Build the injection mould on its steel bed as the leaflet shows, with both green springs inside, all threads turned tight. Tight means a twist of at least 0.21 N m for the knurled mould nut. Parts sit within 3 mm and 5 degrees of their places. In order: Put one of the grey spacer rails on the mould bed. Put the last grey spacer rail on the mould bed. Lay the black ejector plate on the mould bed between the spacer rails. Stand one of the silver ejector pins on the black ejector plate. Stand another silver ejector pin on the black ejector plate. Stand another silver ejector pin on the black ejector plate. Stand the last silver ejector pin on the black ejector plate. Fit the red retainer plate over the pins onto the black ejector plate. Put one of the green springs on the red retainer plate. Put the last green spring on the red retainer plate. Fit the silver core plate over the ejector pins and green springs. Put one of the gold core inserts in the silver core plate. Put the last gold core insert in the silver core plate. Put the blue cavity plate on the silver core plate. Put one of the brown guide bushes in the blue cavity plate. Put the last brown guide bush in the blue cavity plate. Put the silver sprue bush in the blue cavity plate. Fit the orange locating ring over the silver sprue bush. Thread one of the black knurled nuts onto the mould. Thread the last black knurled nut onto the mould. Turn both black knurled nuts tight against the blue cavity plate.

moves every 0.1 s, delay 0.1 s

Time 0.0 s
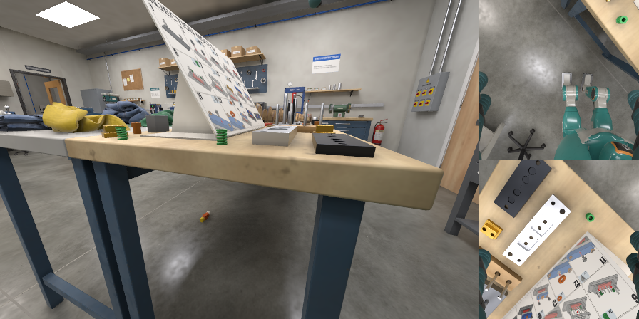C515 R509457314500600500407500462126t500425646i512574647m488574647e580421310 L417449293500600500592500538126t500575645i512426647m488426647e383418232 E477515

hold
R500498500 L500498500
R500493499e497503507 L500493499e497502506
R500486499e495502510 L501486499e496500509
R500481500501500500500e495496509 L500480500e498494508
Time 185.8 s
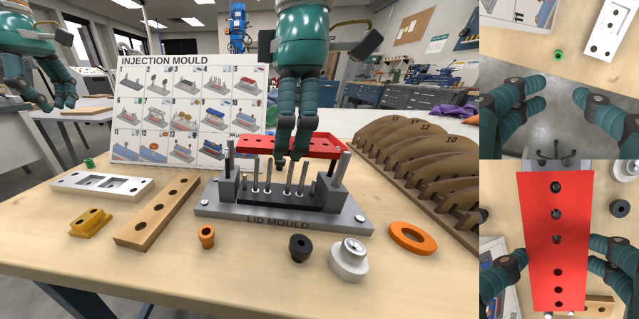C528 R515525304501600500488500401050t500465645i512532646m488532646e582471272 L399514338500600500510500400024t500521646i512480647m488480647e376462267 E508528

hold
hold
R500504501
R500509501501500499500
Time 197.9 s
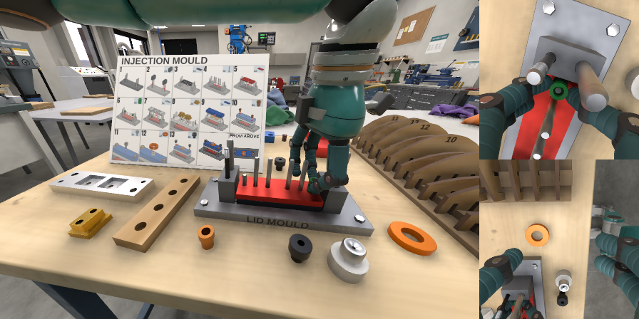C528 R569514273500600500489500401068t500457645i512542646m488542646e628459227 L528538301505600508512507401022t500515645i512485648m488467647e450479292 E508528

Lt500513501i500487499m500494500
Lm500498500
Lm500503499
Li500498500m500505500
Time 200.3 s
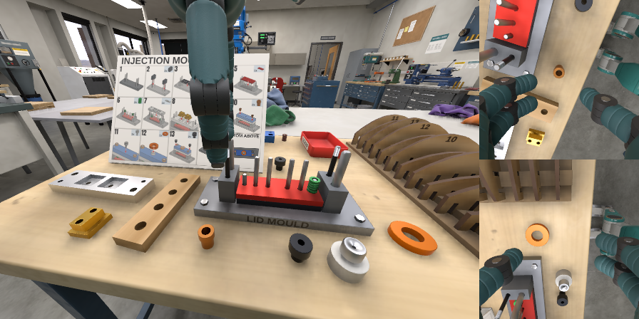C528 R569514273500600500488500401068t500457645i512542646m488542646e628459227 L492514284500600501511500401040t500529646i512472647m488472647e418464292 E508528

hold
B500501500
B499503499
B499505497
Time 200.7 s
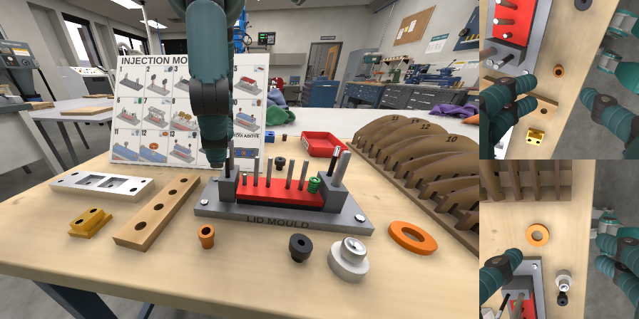C528 R569514273500600500488500401068t500457645i512542646m488542646e628459227 L492514284500600500511500401040t500529646i512472647m488472647e418464292 E508528

B498507496
B498510495
B497512495
B497514494
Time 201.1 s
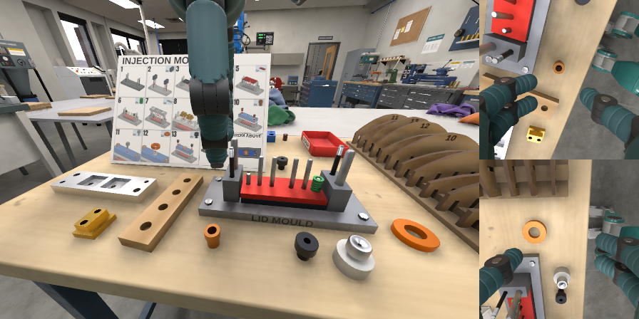C528 R569514273500600500489500401068t500457645i512542646m488542646e628459227 L492514284500600500511500401040t500529646i512472647m488472647e418464292 E508528

B496515493
B496517491
B495520490
B495522489
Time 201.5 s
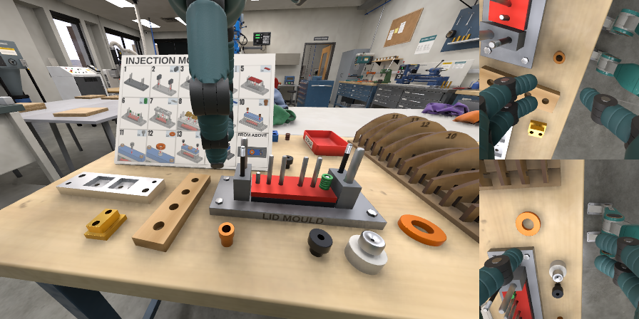C528 R569514273500600500489500401068t500457645i512542646m488542646e628459227 L492513284500600500511500401040t500529646i512472647m488472647e418464292 E508528

B494523489
B494525489
B494526488
B494528486
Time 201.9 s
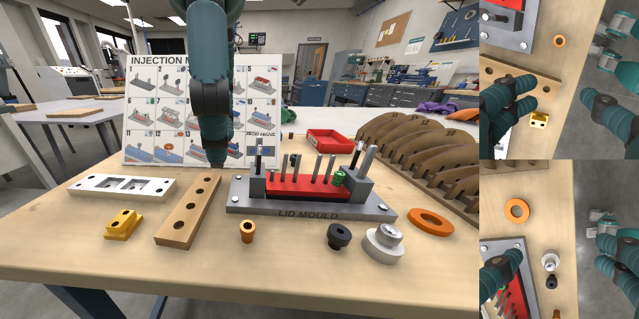C528 R569514273500600500489500401068t500457645i512542646m488542646e628459227 L492514284500600500511500401040t500529646i512472647m488472647e418464293 E508528

B493530485
B493532485
B492533484
B492534484
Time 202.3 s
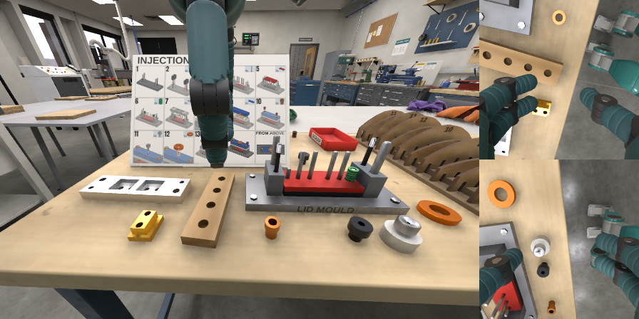C528 R569514273500600500489500401068t500457645i512542646m488542646e628459227 L492514284500600500511500401040t500529646i512472647m488472647e419464292 E508528

B492535483
B492536483
B491537482
B491538482
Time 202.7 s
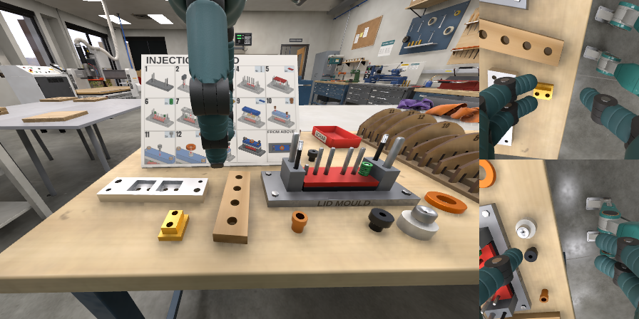C528 R569514273500600500489500401068t500457645i512542646m488542646e628459227 L492514284500600500511500401040t500529646i512472647m488472647e418464292 E508528

B491538482
B491539481
B491540481
B491540481
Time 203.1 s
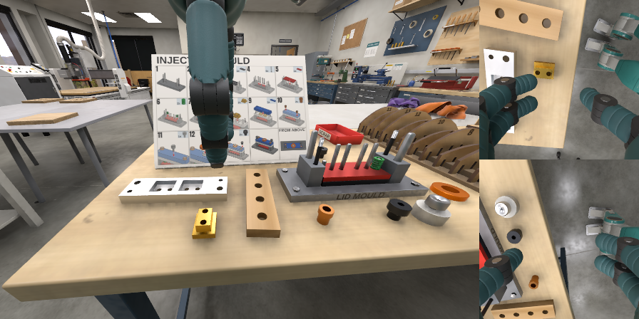C528 R569514273500600500489500401068t500457645i512542646m488542646e628459227 L492514284500600500511500401040t500529646i512472647m488472647e418464292 E508528

B491541481
B491541480
B491541480
B491540480
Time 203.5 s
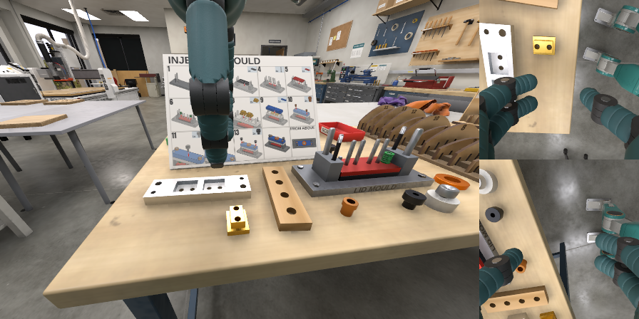C528 R569513273500600500488500401068t500457645i512542646m488542646e628459227 L492514284500600500511500401040t500529646i512472647m488472647e419464293 E508528

B490541481
B490541481
B491540481
B491539481
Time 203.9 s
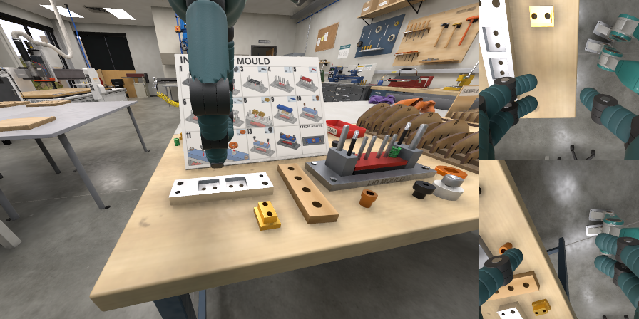C528 R569513273500600500488500401068t500457645i512542646m488542646e628459227 L492513284500600500511500401040t500529646i512472647m488472647e419464293 E508528

B491539481
B491539481
B492538482
B492537483
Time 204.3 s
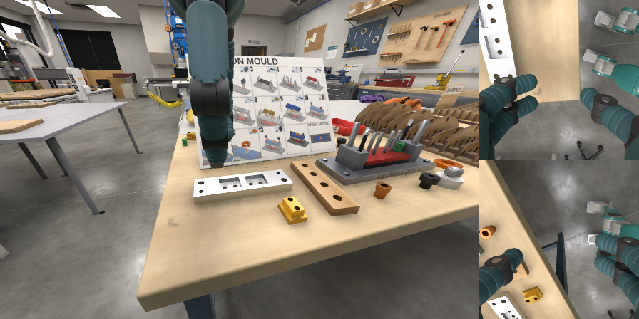C528 R569513273500600500489500401068t500457645i512542646m488542646e628459227 L492514284500600500511500401040t500529646i512472647m488472647e419464293 E508528

B492535483
B492534483
B492533484
B492532485
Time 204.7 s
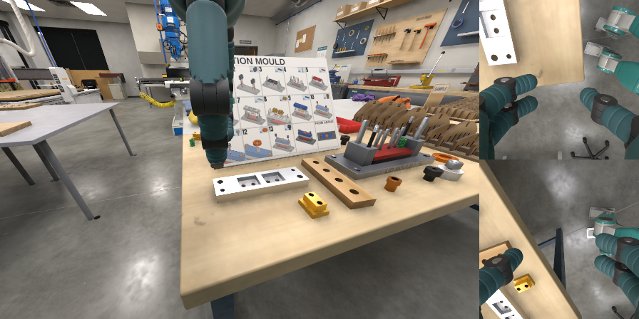C528 R569514273500600500489500401068t500457645i512542646m488542646e628459227 L492514284500600500511500401040t500529646i512472647m488472647e418464293 E508528

B493531486
B494529486
B494527486
B494526487
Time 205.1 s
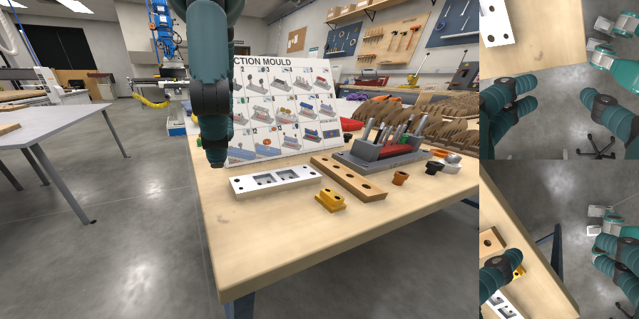C528 R569513273500600500488500401068t500457645i512542646m488542646e628459227 L492514284500600500511500401040t500529646i512472647m488472647e419464292 E508528

B494524489
B494522490
B495521490
B496519491
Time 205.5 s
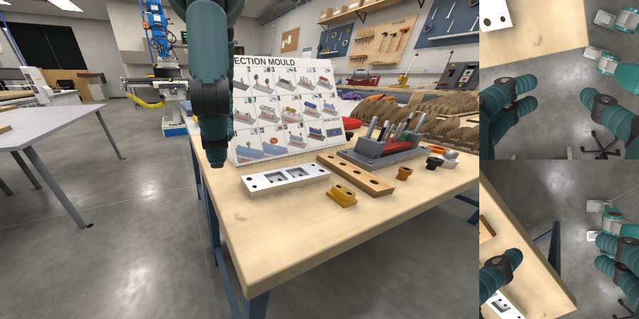C528 R569513273500600500488500401068t500457645i512542646m488542646e628459227 L492514284500600500511500401040t500529646i512472647m488472647e419464293 E508528

B496517492
B496514493
B497512494
B498510495
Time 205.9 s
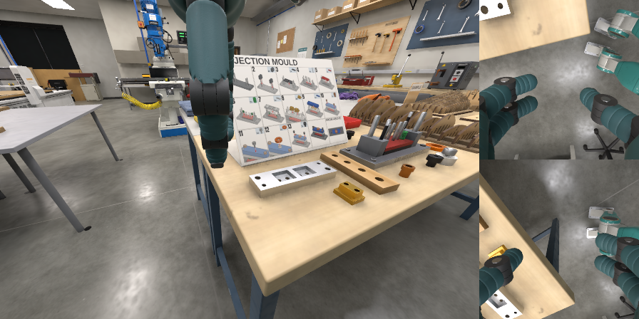C528 R569513273500600500488500401068t500457645i512542646m488542646e628459227 L492514284500600500511500401040t500529646i512472647m488472647e419464293 E508528

B498509496
B498507497
B499504498
hold
